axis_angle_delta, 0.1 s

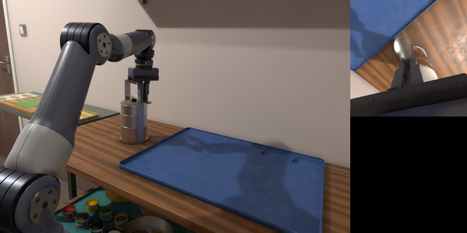R 606 137 201, 0 1 -100, -92 38 0, 11. Base. Camera -133 -445 401, 83 49 -28, 52 -85 5

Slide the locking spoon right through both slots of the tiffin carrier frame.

position: -0.1 0.0 0.0; rotation: -0.11 0.15 -0.98 0.5; gripper: 2.1
base: 0.0 0.0 0.0
